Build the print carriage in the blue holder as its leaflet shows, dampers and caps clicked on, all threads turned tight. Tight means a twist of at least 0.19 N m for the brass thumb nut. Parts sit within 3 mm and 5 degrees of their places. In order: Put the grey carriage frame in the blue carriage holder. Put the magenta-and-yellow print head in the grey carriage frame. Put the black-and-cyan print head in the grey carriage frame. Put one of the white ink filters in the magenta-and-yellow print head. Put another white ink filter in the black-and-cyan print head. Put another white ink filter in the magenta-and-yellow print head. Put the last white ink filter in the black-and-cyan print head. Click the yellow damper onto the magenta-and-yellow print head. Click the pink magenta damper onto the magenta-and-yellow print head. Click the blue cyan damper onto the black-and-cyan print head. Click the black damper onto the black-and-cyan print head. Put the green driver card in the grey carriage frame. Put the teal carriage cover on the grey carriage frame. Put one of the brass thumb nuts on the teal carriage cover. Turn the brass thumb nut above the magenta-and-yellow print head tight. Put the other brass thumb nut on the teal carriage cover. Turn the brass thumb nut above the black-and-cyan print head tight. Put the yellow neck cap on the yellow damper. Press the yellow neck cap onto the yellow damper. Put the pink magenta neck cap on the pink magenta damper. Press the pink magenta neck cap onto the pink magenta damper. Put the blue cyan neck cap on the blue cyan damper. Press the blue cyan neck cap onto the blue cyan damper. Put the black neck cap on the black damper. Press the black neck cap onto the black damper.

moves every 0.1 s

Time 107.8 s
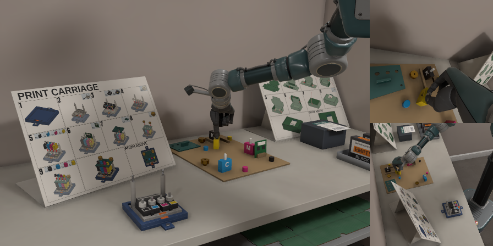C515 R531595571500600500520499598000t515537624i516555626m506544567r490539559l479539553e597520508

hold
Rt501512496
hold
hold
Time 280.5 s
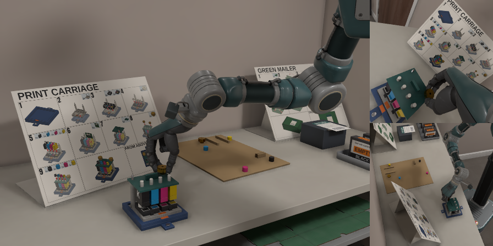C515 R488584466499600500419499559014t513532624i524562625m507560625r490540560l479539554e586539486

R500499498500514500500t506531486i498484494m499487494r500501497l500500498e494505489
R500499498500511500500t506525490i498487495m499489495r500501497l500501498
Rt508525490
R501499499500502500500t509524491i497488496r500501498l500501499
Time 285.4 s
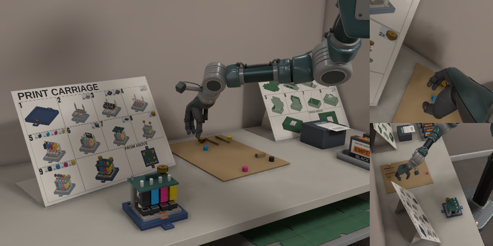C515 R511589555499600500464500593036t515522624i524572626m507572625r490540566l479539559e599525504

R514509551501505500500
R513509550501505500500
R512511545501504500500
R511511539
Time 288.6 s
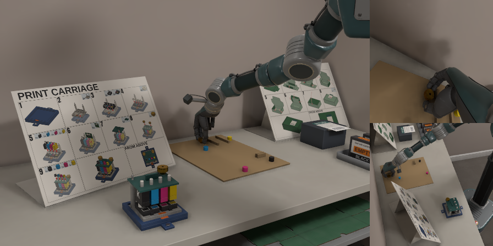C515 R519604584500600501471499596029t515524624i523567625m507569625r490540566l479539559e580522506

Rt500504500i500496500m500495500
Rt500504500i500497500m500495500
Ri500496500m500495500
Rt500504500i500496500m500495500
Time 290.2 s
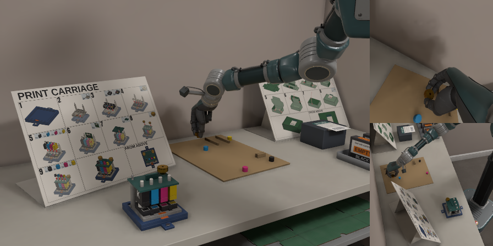C515 R514595572500600501469499595015t515531624i523562625m506560625r490540559l479540553e590522506

R483487448499498500500t502520494i498489497r500501498l500501498
R482488448499497500500
R482490448500497500500i498488496r500501499l500501499
R483490448500497500500e500507492
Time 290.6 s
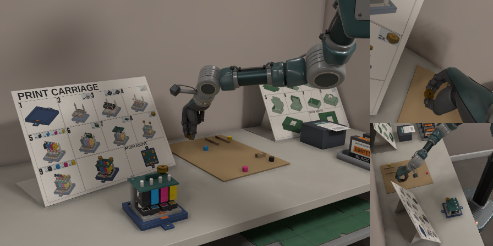C515 R506590551499600501466499594015t515531624i524562626m506560625r490541557l478541551e594526502

R483491447e497508492
R482490448499498500500r499502499e494509490
R482491447499497500500e491511488
R483491447500497500500e489510487
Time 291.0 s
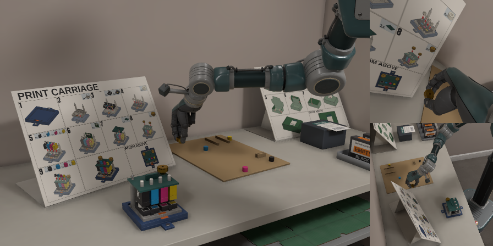C515 R498586529499600500462499593015t515531624i524561626m506560625r490543556l478542551e592530498

R483492447500497500500e487511486
R482491448500497500500e484511485
R482490448e482511484
R483491448500498499500
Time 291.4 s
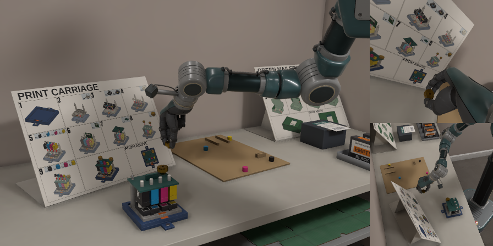C515 R490582507499600501460499591015t515531624i524561626m506560625r490543556l478542551e586535492

R483491448500497500500
R483491448500497500500
R483491448500497500500
R482491448500497500500e475505479
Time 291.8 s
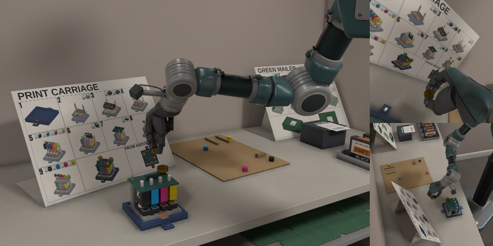C515 R482579486499600501456499590015t515531624i524561626m506560625r490543556l478542551e577540483

R482492448500497500500e474504478
R483493448e474504476
R484495451499498500500
R486498457
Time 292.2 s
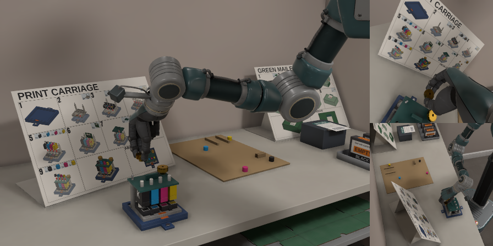C515 R475576465499600500453500588015t515531624i524561626m506560625r490543556l478542551e566541473

R489502466500499500500
R492504474500499500500
R496506485
R499507493
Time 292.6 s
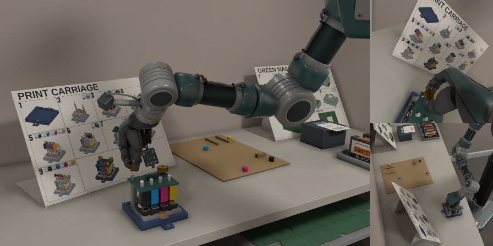C515 R471578456499600500452500588015t515531624i524561626m506560625r490543556l478542551e561542466

R500505498
hold
R501500499
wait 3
R500500499
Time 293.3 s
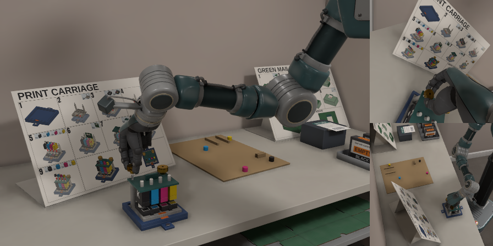C515 R471579456499600500452500588015t515531624i524561626m506560625r490543556l478542551e561542465

hold
hold
R500499499
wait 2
R500501500
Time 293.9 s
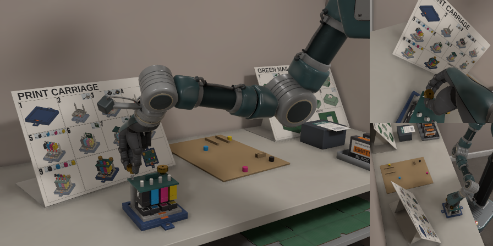C515 R471579456499600500452500588015t515531624i524561626m506560625r490543556l478542551e561542465

R500502500501500500500
R500502500
R500502499
R500502499
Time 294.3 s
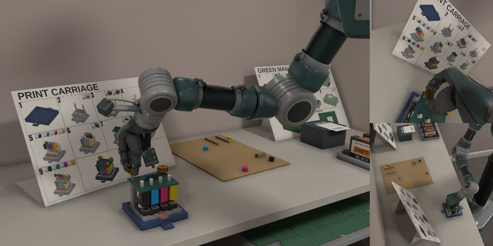C515 R471581457499600500452499588015t515531624i524561626m506560625r490543556l478542551e561542465

R501503499
R501503499
R501503499
hold
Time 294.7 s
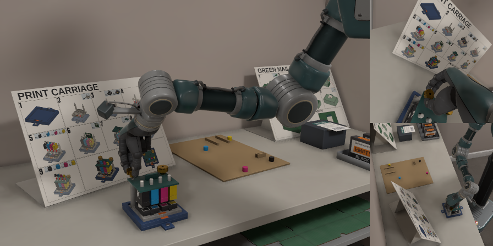C515 R471582457499600500452499588015t515531624i524561625m506560625r490543556l478542551e561542465

hold
R500500499
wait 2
R501501499
R501503499t501519493
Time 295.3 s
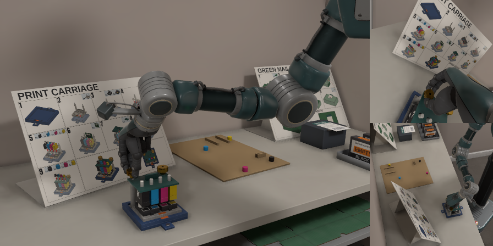C515 R471582457499600500452499588015t515531624i524561625m506560625r490543556l478542551e561542465

R501503499
R500502499
hold
Rt501520493m500493497
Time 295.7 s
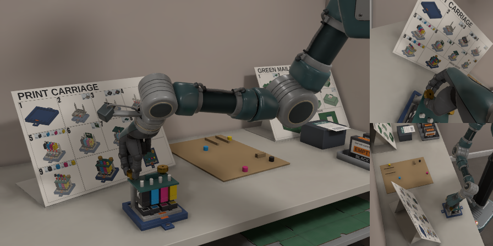C515 R471583457499600500452499588016t515530624i524561625m506560625r490543556l478542551e562542465

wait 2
Rt500510497i499494498m500496498
Rt501500500i500499500m500499500
Rt500499500i500501500m500501500
Rt500499500i500502500m500502500
Rt500499500i500503500m500503500
Rt500498500i500503500m500503500
Rt500495500i500507500m500508500r500498504l500499503
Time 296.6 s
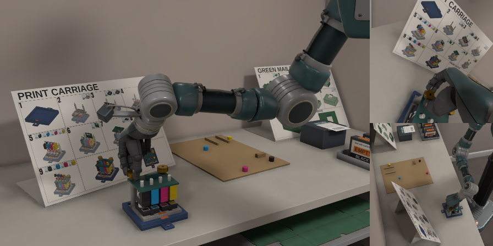C515 R471583457499600500452499588022t515527624i524564625m506563625r490543556l478542551e562543465

Rr500499503
Rt500498500r500498507l501498506
Rr500500504
R501498499m500500501r500500504l500500503
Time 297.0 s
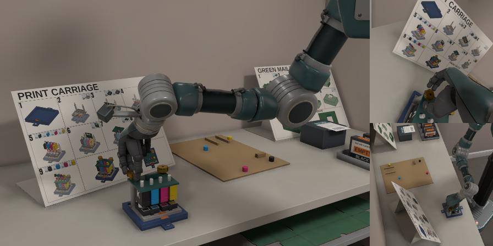C515 R471583457499600500452499588032t515523624i524570625m506570625r490541562l479539557e562543465

R501496499r500500502l500500502
R500494499r500500502
R500491498
R500490498r500500501l501500501
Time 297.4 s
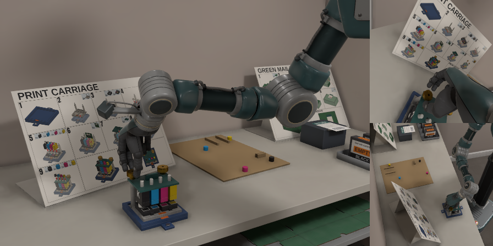C515 R471581457499600500452499588031t515523624i524570625m506570626r490541564l478539559e561542465

R501491498r500499501e496497504
R501492498494500496500
R501493498484500491500r500499501
R501494497477500487500
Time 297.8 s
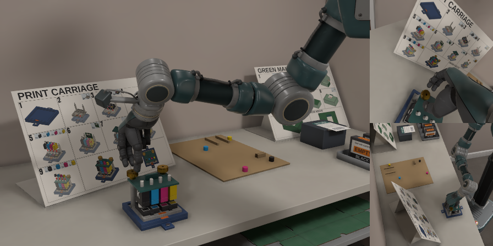C515 R471578456505599490452511587031t515523624i524570625m506570626r490540566l479539559e559541466

R501494497475500486500e482487511
R501494497475500485500e479481524
R501494499475500485500e480478528
R501496498481488487500e481473532
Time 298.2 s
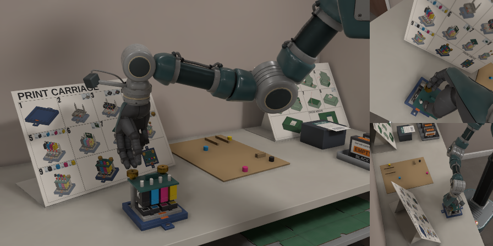C515 R472575454525586455459551575031t515523624i524570625m506570626r490540566l479539559e552535473

R502497500491466493500e482470533
R502499501498450498500
R502500501500444499500
R502500500500443500500
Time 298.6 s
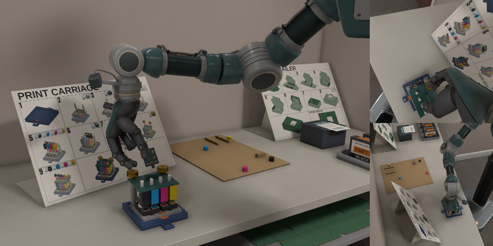C515 R474575455555580475428560534031t515523624i524570625m506570626r490540566l479539559e545524483

R501500501500443500500
R501500502500444500500e488484506
R500499502500444500500
R500500502500443500500
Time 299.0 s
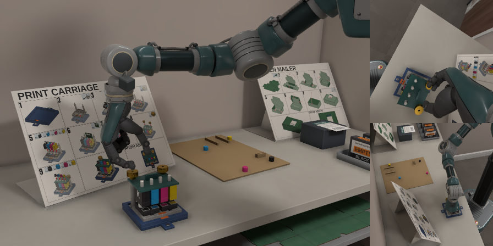C515 R474575458556580523426560470031t515523624i524570625m506570626r490540566l479539559e541518485

R500500501500443500500
R499500500500443500500
R498500500500444500500
R498500500500444499500
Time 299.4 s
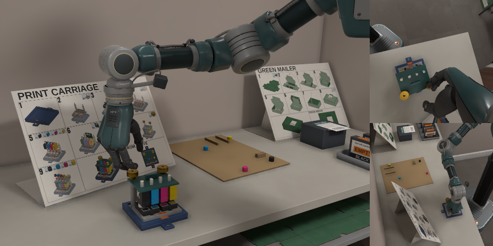C515 R472575460520580557473561425031t515523624i524570625m506570626r490540566l479539559e539515487

R498499499500443499500
R498500499500443500500
R498500498500443500500
R498500498500444499500
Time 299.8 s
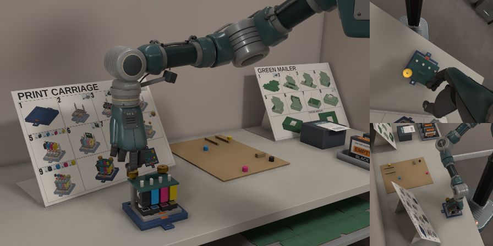C515 R469575460471579554537561430031t515523624i524570625m506570626r490540566l479539559e539511491

R499500497500444499500
R499499497500443500500
R499499496500443499500
R499500497500456499500
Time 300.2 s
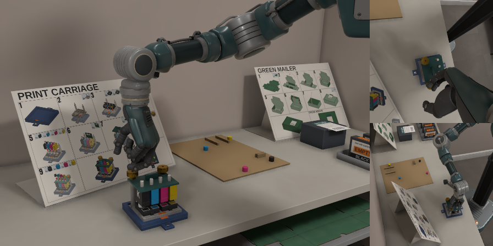C515 R467575458442580515577561480031t515523624i524570625m506570626r490540566l479539559e541507496

R500500498500478500500
R500500499500494500500
R500499498
hold
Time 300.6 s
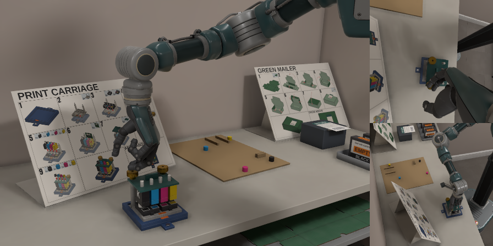C515 R467575457440580503580560496031t515523624i524570625m506570626r490540566l479539559e541506497

hold
R502505498
R503510498500504500500
R503508499500523500500
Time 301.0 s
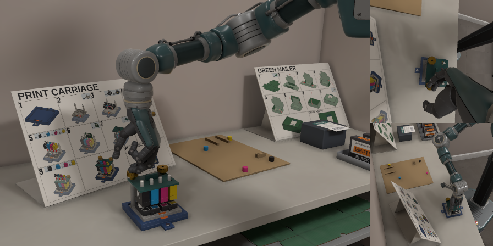C515 R468577457440580505580560494030t515523624i524569625m506568625r490540566l479539559e541507497

R501504500500543500500m500502500
R501503500500554500500
R501502501501557500500i500503501m500504501
R502502501501557501500i501504501
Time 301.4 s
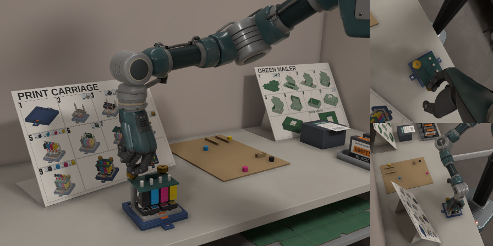C515 R469578459458580542557560444029t515523624i523567625m506567624r490540566l479539559e540511492

R503502501501557501500i501505501m500505502
R504503500500557501500i501505501
R504503500500557500500i501506501m500505502
R504503499500557500500
